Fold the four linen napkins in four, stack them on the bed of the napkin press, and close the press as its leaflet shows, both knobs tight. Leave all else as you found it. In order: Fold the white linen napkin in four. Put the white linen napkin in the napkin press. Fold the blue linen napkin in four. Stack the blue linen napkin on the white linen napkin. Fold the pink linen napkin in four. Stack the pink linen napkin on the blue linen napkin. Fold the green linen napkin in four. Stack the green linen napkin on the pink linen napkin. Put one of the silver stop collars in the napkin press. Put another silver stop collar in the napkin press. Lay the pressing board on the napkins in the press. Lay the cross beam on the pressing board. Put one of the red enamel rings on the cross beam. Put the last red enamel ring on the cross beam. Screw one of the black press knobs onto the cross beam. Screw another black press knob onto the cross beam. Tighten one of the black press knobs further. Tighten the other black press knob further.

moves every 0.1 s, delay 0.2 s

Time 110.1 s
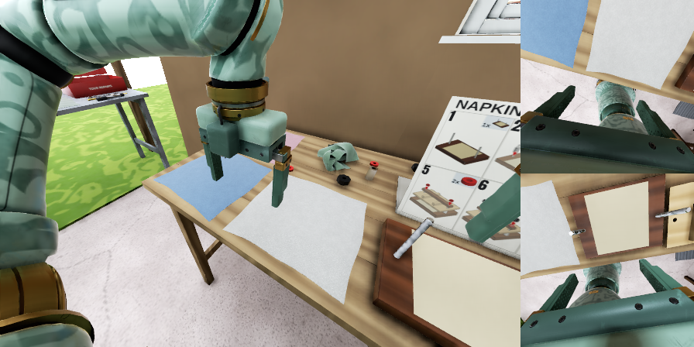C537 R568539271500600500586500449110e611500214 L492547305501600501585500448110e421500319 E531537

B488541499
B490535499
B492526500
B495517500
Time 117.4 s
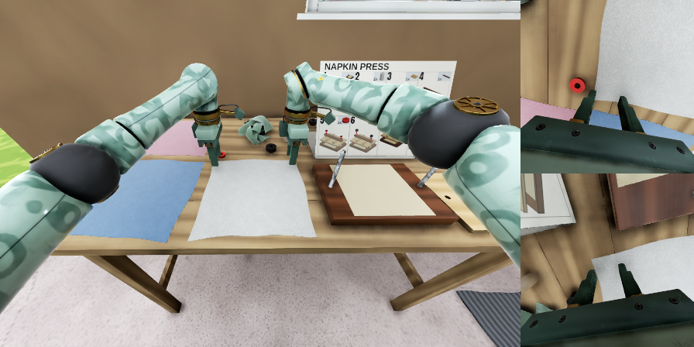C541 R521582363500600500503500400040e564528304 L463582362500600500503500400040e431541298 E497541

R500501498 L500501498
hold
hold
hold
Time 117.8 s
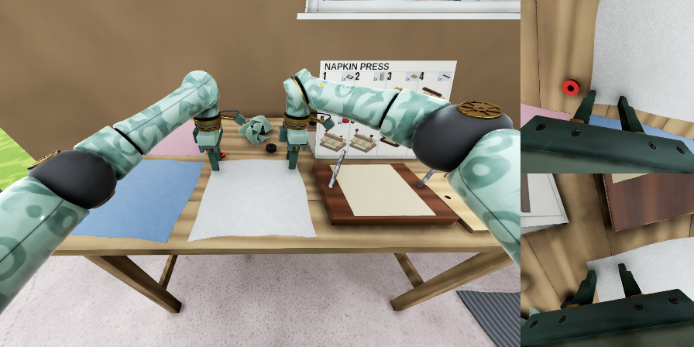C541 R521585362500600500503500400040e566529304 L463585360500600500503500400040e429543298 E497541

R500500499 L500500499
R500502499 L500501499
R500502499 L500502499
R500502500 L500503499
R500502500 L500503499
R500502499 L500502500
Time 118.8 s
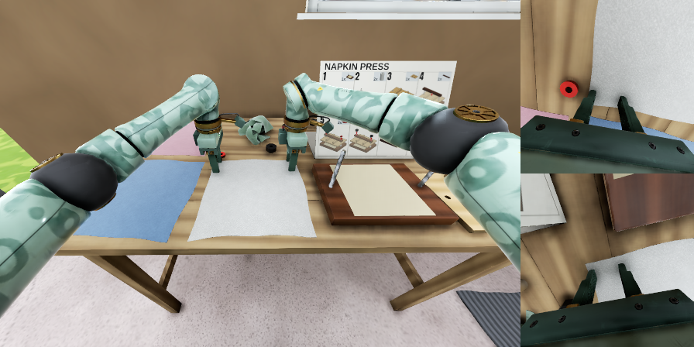C541 R521587362500600500503500400040e566530304 L463587360500600500503500400040e428545297 E497541

hold
hold
hold
R500503499500500500495 L500503500500500500494
L500502500
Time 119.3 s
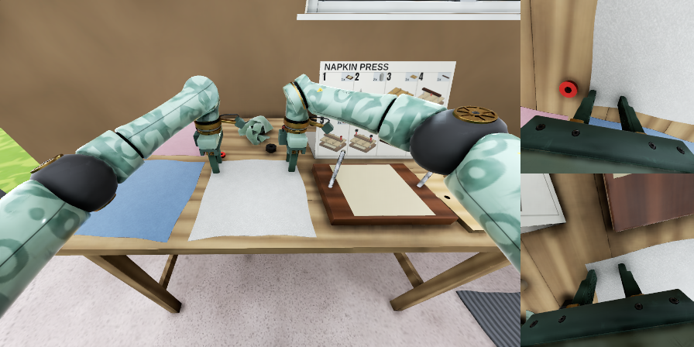C541 R521587362500600500503500400040e566530304 L463587360500600500503500400040e428545298 E497541

R500502500
hold
R500503500500500500495 L500503500500500500495
hold
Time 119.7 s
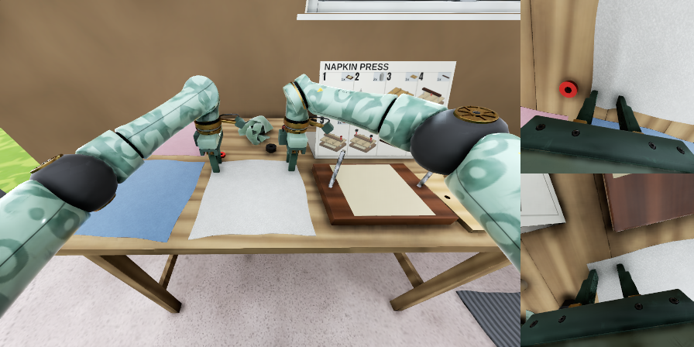C541 R521587362500600500503500400035e566530304 L463587360500600500503500400034e428545298 E497541

L500502500
R500502500
R500502500499500500495 L500503500500500500495
hold
R500503499500500500500
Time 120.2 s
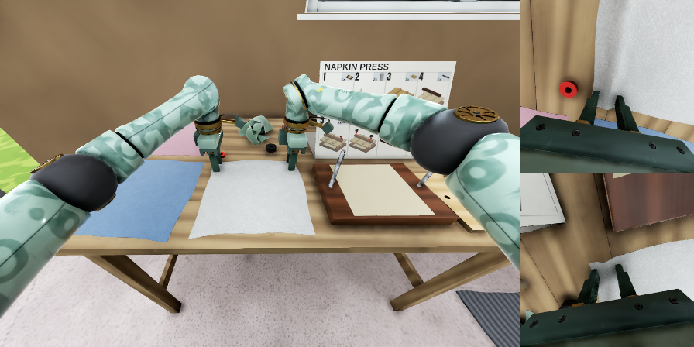C541 R521587362500600500503500400025e566530304 L463587360500600500503500400025e428545298 E497541

L500502500
hold
L500503500
hold
hold
hold
hold
hold
L500502500
hold
L500503500
hold
hold
hold
hold
hold
hold
hold
hold
L500502500
hold
L500503500
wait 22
R500504500
R500503500
hold
R500503500500500500494 L500502500500500500495
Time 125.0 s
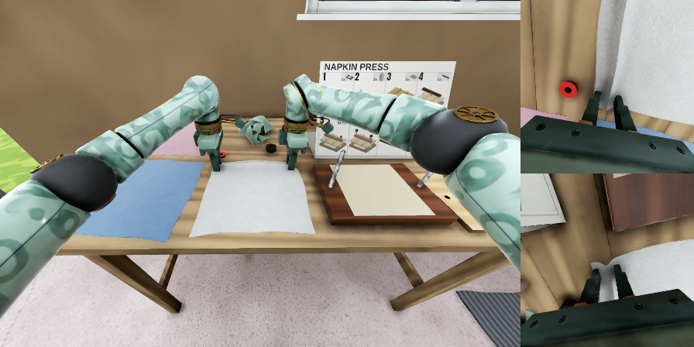C541 R521587362500600500503500400025e566530305 L463587360500600500503500400025e428545298 E497541

L500503500
hold
hold
R500503499499500500495 L500503500500500500495
hold
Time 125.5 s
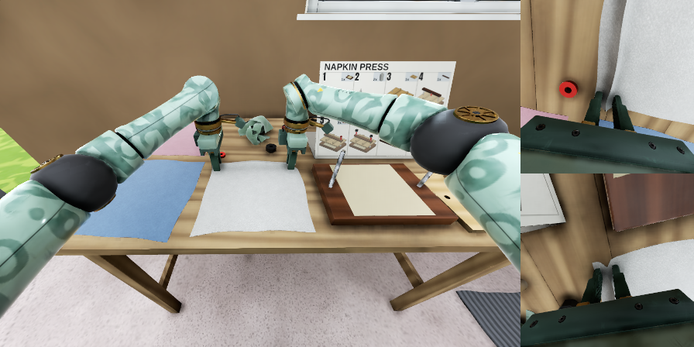C541 R521587362500600501503501400020e566530305 L463587360500600501503501400020e428545298 E497541

hold
hold
R501503500500500500495 L500503500500500500495
hold
hold
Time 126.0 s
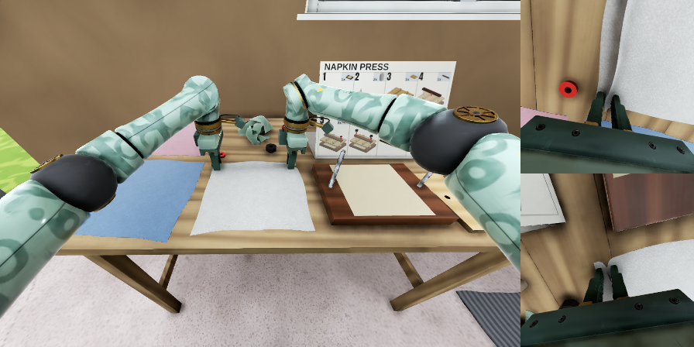C541 R521587362500600500503500400010e566530304 L463587360500600501503501400010e428545298 E497541

hold
R500503500500500500495 L500502500500500500495
R500504500500500499495 L500503500500500500495
hold
R500503500
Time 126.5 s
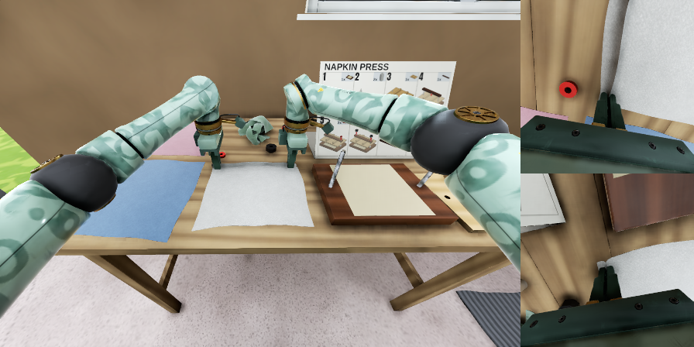C541 R521587362500600500503501400002e566530305 L463587360500600501503501400002e428545298 E497541

hold
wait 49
R501500498501500500500 L500499498
R501496495502500500500 L500495495502500500500
R501489492504500501500 L500489492504500500500
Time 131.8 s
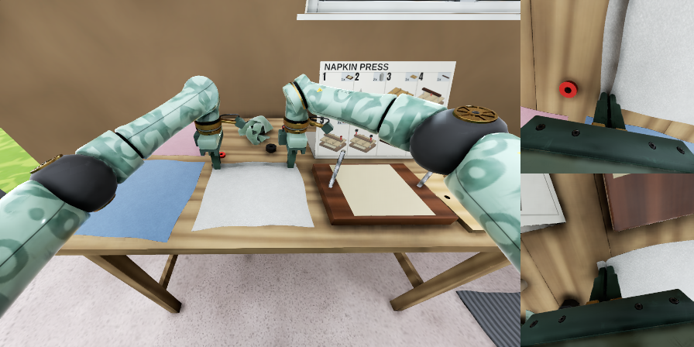C541 R521587362500600501503501400002e567530304 L463587360500600501503501400002e428545298 E497541

R500484489505500501500 L499484489505500500500
R501484488505500500500 L500483488506500500500
R500485488505500500500 L500486487505500501500
R500486487505501500500 L500487486505500501500
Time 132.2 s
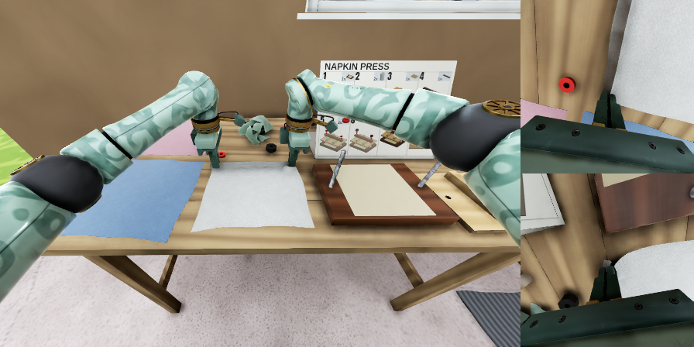C541 R522582358499600507503507400002e574526303 L463582356500600507503507400002e419544296 E497541

R501487486506501500500 L500487486505501500500
R501487485507500500500 L500487486506501500500
R501487485508500500500 L500487485508500500500
R500487484509500500500 L500487484509500500500
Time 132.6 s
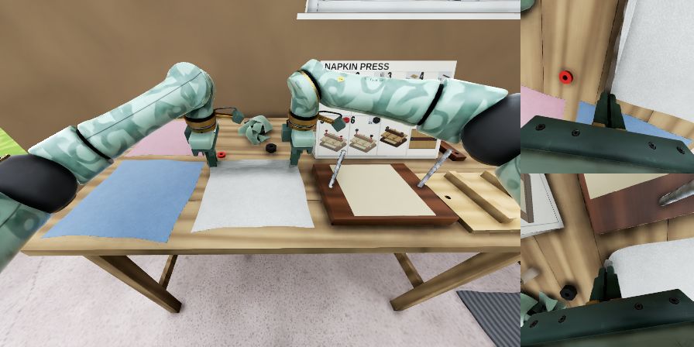C541 R522577353499599515502515401002e580524301 L464577351499599515502515401002e414543294 E497541

R500488484509500500500 L500488483509500500500
R501490484509500500500 L500490483509500500500
R501493483508500500500 L500492483508500500500
R500497483509500500500 L500496483509500500500
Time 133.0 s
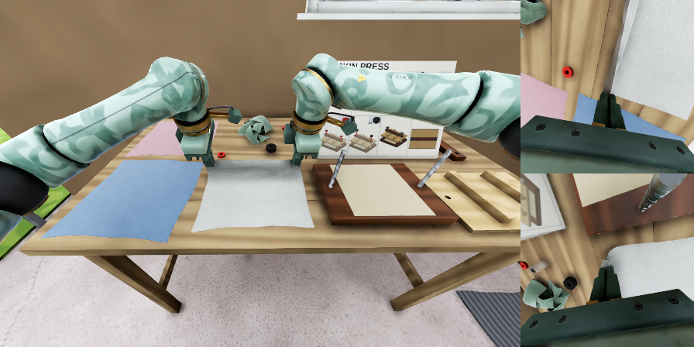C541 R522571346499595530502530405002e589520297 L464571344499595530502530405002e404541291 E497541

R500500483509500500500 L500500483509500501500
R501504482509500500500 L500504482509500501500
R501506482510500500500 L501507482510500500500
R500508482510500500500 L500509482510500500500
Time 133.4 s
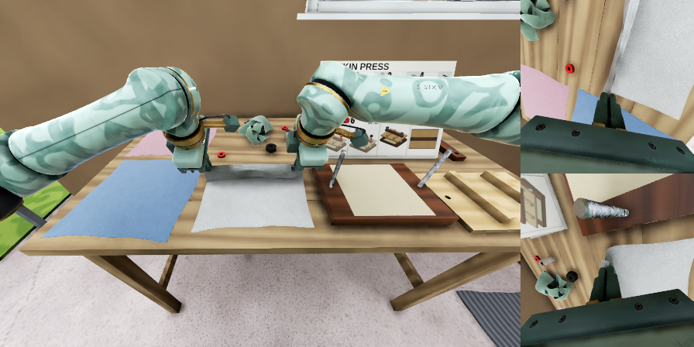C541 R522570338498590544502544410002e594520294 L464570336499590544502544410002e399542288 E497541

R501510483510500500500 L499509483509500500500e493512494
R501511484509500500500 L500510483509500500500
R501510484508500500500 L500510484508500500500
R500510485507500500500 L500511486507500501500
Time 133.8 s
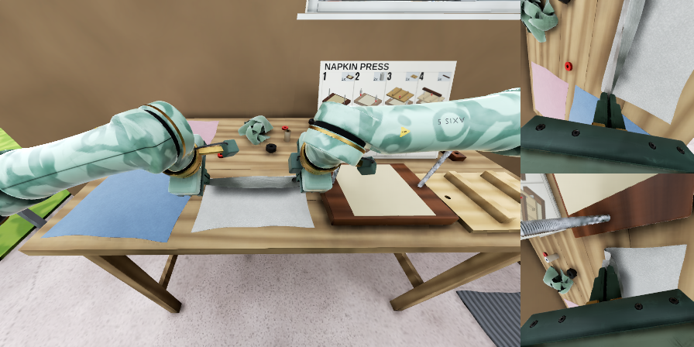C541 R522574331498582557502557418002e596521293 L464574328499582557502557418002e395547285 E497541

R500512486506500499500 L500513486506500501500
R501514487505501499500e493499504 L500513486506500500500
R500514487505501500500e490495504 L500513487505500500500
R500511490505500500500e488487502 L500512490504500501500
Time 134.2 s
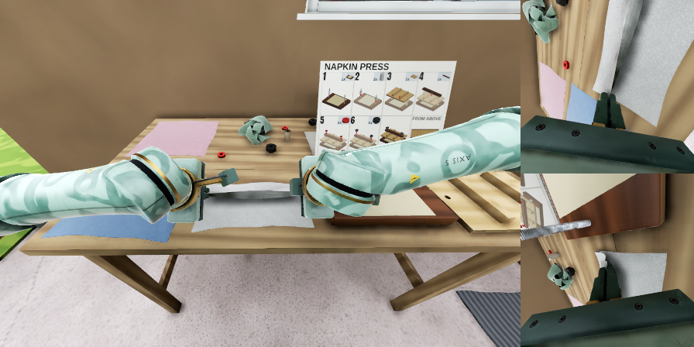C541 R522579324498576566502566425002e594522295 L464579322499575566502566425002e393551283 E497541

R501508493504500500500e488483501 L500509494503499501500
R501504496e492488500 L500504496
Re497496500 L500502499500500500500
hold
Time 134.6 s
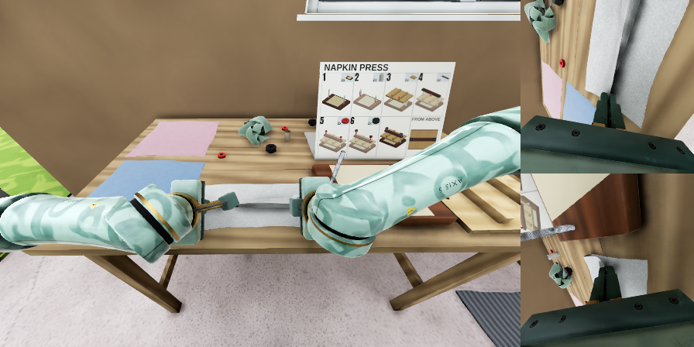C541 R523584321498571570501570429002e589517296 L464584319498571570502570429002e394555282 E497541

hold
hold
R500499499500500500505 L499499499501500500505
R500499499500500500512 L499499499501500500512
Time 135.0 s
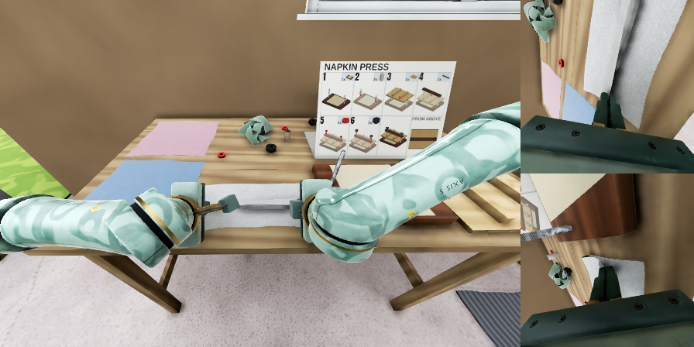C541 R523584321498571570501570429002e589516295 L464584319498571570501570429002e393555282 E497541

R500498499 L500498499
R500497499500500499510 L501496499500500500509
R500495498 L501495498
R500495497500499500504 L500495496500500500504
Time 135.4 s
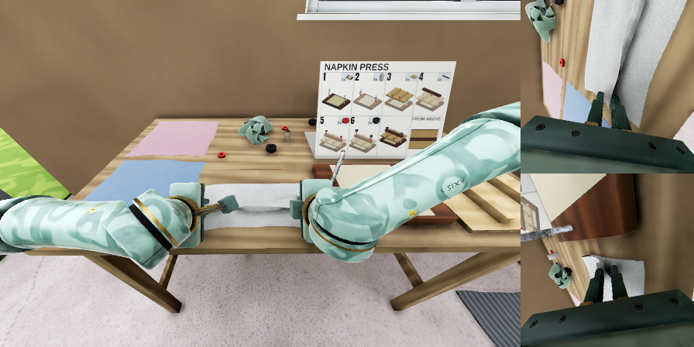C541 R523584321498571570501570429023e589516295 L464583319498571571502571429023e393554282 E497541

R500493491496499500500 L500493491496500500500
R501491485490500500503 L500491486490500500503
R501490484487500499500 L500489484487500500500
R500489485486500499500 L500488484486499500500
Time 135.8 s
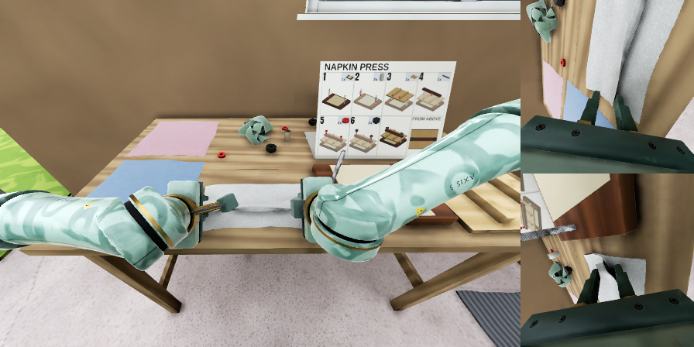C541 R523582319498573568502568427028e590514294 L464582317498573569502569427027e393552283 E497541

R500486487485501500500 L500487487485499500500
R500484490484501500500 L500485490484500499503
R500484492483500500500 L501483492483500499500
R500483494483500500503 L500482493483500500500
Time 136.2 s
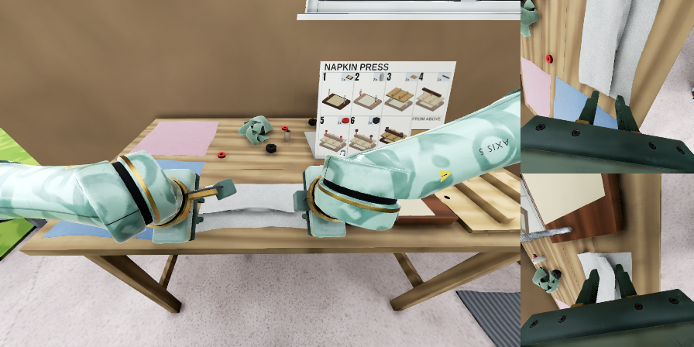C541 R523576312499587549502549413031e594512291 L464576310498587549502549413033e393539284 E497541

R500485496487500500500 L500485496487500500500
R500488497491500500500 L501489498491500500500e503493502
R499493499495500500500 L500493499495500500500
R500498500
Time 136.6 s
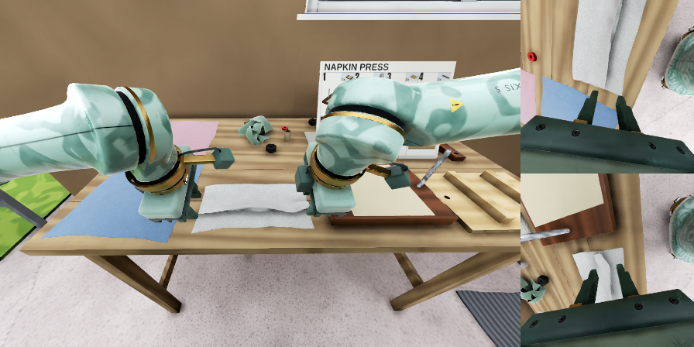C541 R523569310499596528503528404034e596510290 L464569307499596529503529404033e394532285 E497541

hold
hold
hold
hold
hold
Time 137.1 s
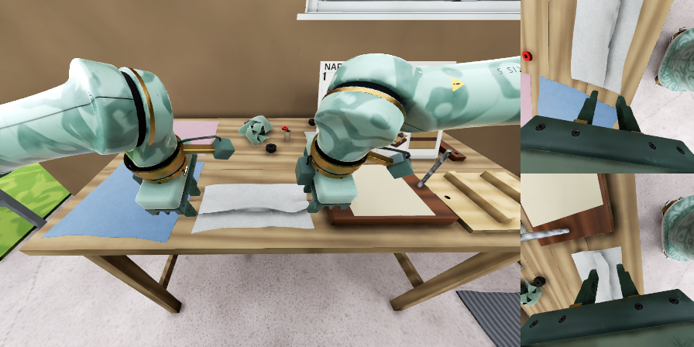C541 R523568309499597526503526403034e596510290 L464568307499597526503526404033e395531285 E497541

R496502507497500500497 L504503508497500500500
R491506516493500500500 L507507517493500499494
R488513523489500500496 L509513524489500499500
R487518525487500500493 L510518526486500499497
R490523522488500500500 L508523523487500500500
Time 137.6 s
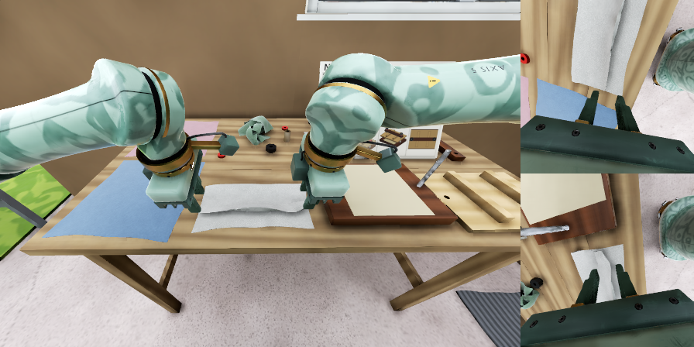C541 R520570314500598518503518402027e591513293 L466570312500598519503519402027e399535288 E497541

R493525516490500500500 L505525517490500500500
R496522509494500500500 L503523510495500500500
R498518504 L502519505
R499510501 L501509502e502513500
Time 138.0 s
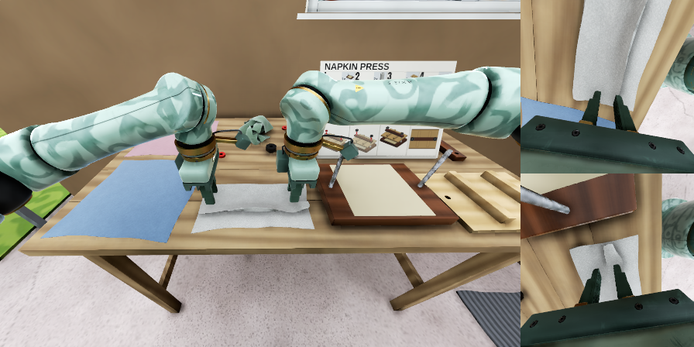C541 R516580323500600500503500400024e584520298 L469580322500600500503500400024e406542291 E497541

L500502500e500507499
hold
hold
hold
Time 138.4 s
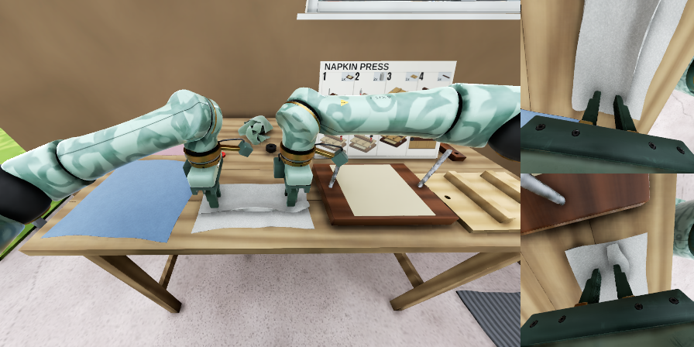C541 R516585324500600500503500400024e583521299 L470585323500600500503500400024e406545291 E497541

L500500500
R500500499
R500501499 L500501499
hold
R500501500 L500501499
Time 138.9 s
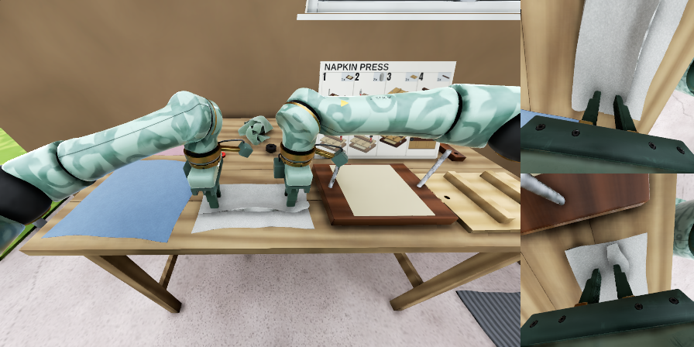C541 R516585324500600500503500400024e584521299 L470585323500600500503500400024e406545291 E497541

R500501500 L500501499
R500501499 L500501500
R500501499 L500501500
R501501499 L500501499
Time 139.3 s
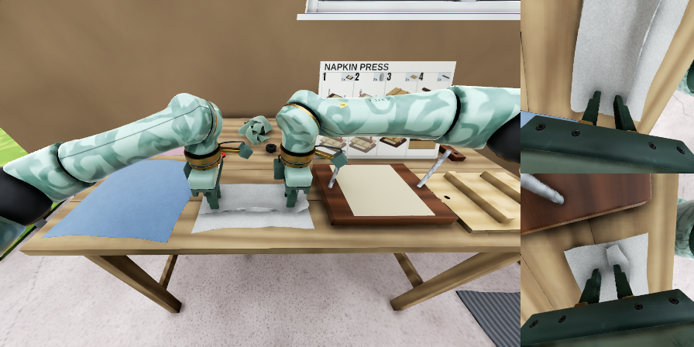C541 R516586324500600500503500400024e584522299 L470586323500600500503500400024e406546291 E497541

R501501500 L500501499
R500501500 L500501499
hold
R500500499
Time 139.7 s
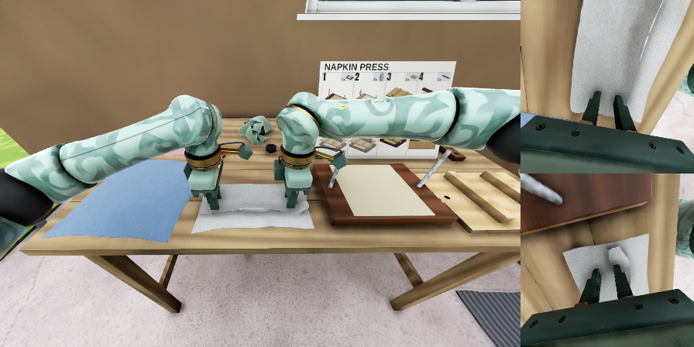C541 R516586324500600500503500400024e584522299 L470586323500600500503500400024e406547291 E497541

R500500499
L500500500
hold
R500499499500500500506 L500500499500500499506
R500500498 L500500497
